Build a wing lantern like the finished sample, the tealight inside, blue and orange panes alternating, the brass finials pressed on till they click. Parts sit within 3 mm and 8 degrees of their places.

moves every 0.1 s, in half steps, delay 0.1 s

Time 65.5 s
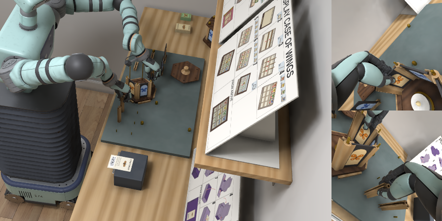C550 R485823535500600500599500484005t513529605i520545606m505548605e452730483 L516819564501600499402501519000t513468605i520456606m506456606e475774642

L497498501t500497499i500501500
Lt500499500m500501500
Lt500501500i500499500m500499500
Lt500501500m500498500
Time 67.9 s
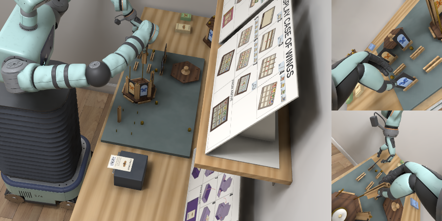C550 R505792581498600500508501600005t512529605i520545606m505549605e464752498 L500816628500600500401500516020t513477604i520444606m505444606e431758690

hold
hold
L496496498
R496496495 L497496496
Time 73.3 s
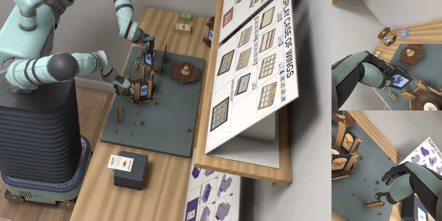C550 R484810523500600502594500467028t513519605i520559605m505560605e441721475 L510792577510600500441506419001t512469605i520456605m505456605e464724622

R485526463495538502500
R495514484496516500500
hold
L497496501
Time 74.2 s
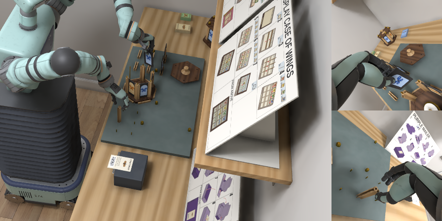C550 R483814518501600499587499451028t513519605i520559605m505560605e443721478 L510792577510600500441506419001t512469605i520456605m505456605e464724623

R498498504 L498498504
R498498504
hold
hold
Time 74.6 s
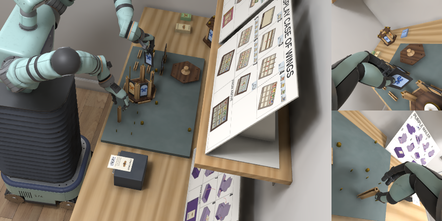C550 R483814519501600499587499451028t513519605i520559605m505560605e443721478 L510792578510600500441506419001t512469605i520456605m505456605e464724623

hold
L496498498496506500500t501497499m500501500
L496498498490512502500
L497502501490510502500
L497508501496506500500
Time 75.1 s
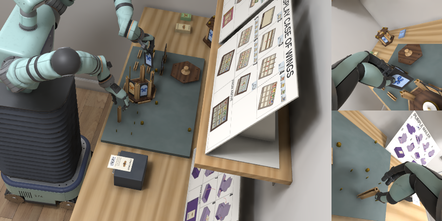C550 R483814518501600499587499451028t513519605i520559605m505560605e443721478 L510793577509599495437502422000t513468604i520455605m506455605e464725627

L497512501
L497514501
L495516502
L494516503
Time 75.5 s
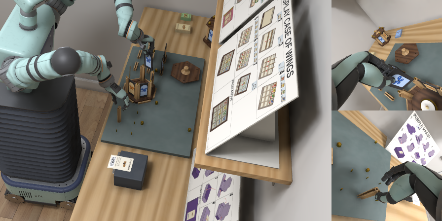C550 R483814519501600499587499451028t513519605i520559605m505560605e443721478 L510796577509599494435501424000t513468604i520455605m506455605e465727627

L494510503497500501500
hold
L497498501500500500500
hold
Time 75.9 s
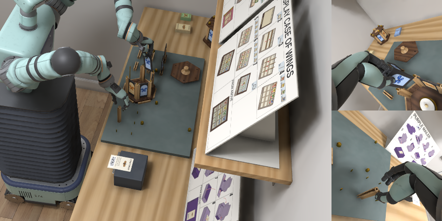C550 R483814519501600499587499451028t513519605i520559605m505560605e443721478 L509798578509599493435500424000t513468604i520455605m506455605e466727628

Rt500504500i500498500m500498500 L499494502
R497508501502500501500t500506500i500496500m500495500 L500484500502500501500
R495520502t500506500 L500474500503500504500
R495530502t500505500i500496500m500495500 L501470498508500506500
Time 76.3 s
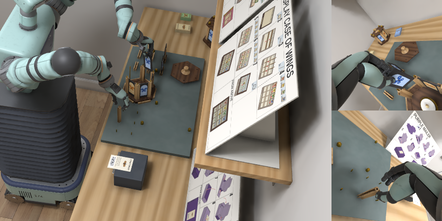C550 R483815519500600500587500451023t513522605i520558605m505558605e443721478 L510797578509599494435501424000t513468604i520455605m506455605e465727627

R495534502t500505500i500496500m500495500 L502472496512498508500
R497528501t500505500i500496500m500495500 L502484496
R498518499t500505500i500496500m500495500 L498496499501500503500
R497506501t500505500i500496500m500495500 L497500501
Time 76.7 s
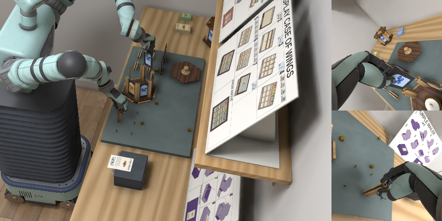C550 R482823519500600500587500451010t513528605i520552605m505551605e448726480 L510792577503600499436502423000t513468604i520455605m506455605e464725624

Rt500505500i500496500m500495500
Rt500501500i499500500m500495500
Rt500504498i499499499m500499499 L497496501
hold
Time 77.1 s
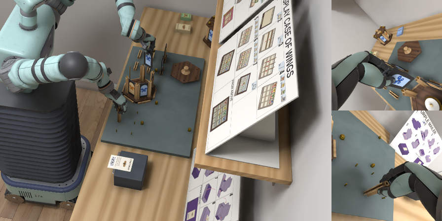C550 R482824519500600500587500451006t513530606i521550606m505547606e448726480 L510793577503600499436501423000t513468604i520455605m506455605e464725624

Rm500501499
Rt500504499
hold
L497498501
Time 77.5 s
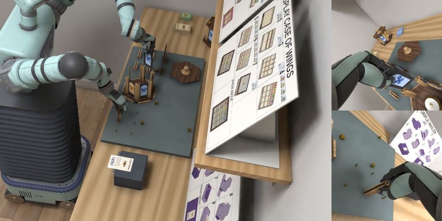C550 R482824519500600500587500451006t513531604i520551605m506548605e448726480 L510793577503600499436501423000t513468604i520455605m506455605e464725624

L496502500500500496500
Rt500503499i500498500m500498499 L496508500502500492500
L497510501
L497514501
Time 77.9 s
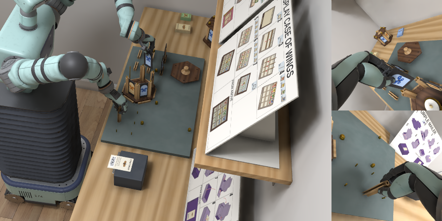C550 R482824519500600500587500451006t513531605i520551605m506548605e448726480 L510794577506600500436504423000t513468604i520455605m506455605e465725624

L495518502
L493516505
L495508504
L496500503
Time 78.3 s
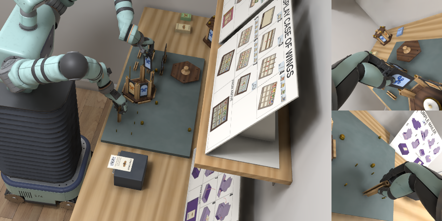C550 R482824519500600500587500451006t513531604i520551605m506548605e448726480 L510798578506600500436504423000t513468604i520455605m506455605e466727624

hold
hold
L505512494505500507500
L510528489511500514500
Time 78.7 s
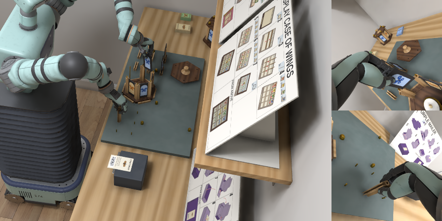C550 R482823519500600500587500451006t513531605i520551605m506548605e448726480 L510798577506600500436504423000t513468604i520455605m506455605e466728622

L507544490508500511500
L502556496e523542487
L499560502e523546494
L496556503
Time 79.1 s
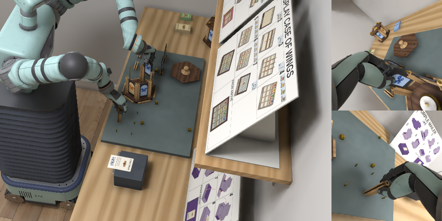C550 R483824519500600500587500451006t513531604i520551605m506548605e448726480 L511808576499600505436503423000t513468604i520455605m506455605e469733618

L497542501500500500500
L497528501t499498499m500503499
L497514501
L497506501
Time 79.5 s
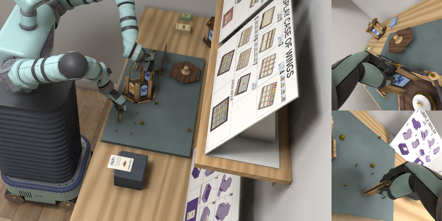C550 R482824519500600500587500451006t513531604i520551605m506548605e448726480 L511819576499600506436504423000t513469604i520455605m506456605e472740617

hold
hold
hold
R499480502 Lt500499500m500501500
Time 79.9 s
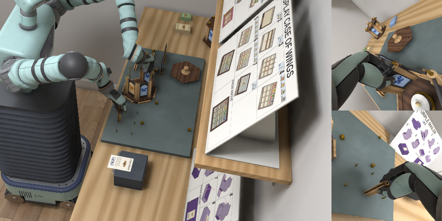C550 R482824519500600500587500451006t513531604i520551605m506548605e448726480 L511819576499600506436504423000t512469604i520456605m506456605e473740617

R499458502 L497498501t500499500i500501500m500501500
R500430509500490500500 L497498501t500501500i500499500m500499500
R501406521500474500500 L497494501t500502500i500498500m500498500
R503396538500452500500 L497478501t500503500i500497500m500497500
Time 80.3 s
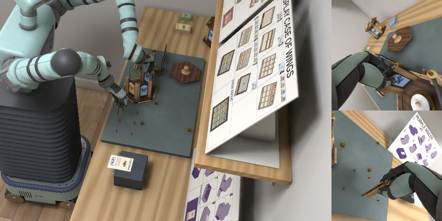C550 R483810521500600500591500459006t513531604i520551605m506548605e440719476 L511819576499600505436504423002t512470604i520455605m506455606e473740617

R506400553502432501500 L500462504500502500500t500503500i500496500m500497500
R511420562503418499500 L506452519500512500500t500507500i500491500m500490500
R514446568504408497500 L516452542498526499500t500505500
R514472573504406497500 L531470575497546501500i500494500
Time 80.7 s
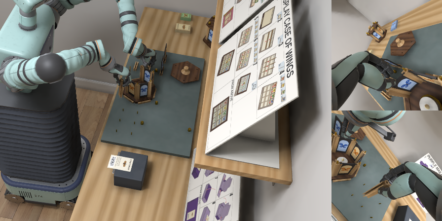C550 R485793534500600501598500518006t513531604i520551605m506548605e434720466 L513810580500600505429503430016t512476604i520447605m506447606e470736625

R513490574503404499500 L542490601497562501500
R512498576503404499500 L547498614496570500500
R513498574505406498500 L548500617496572500500
R512500572506406501500 L547504614497570501500
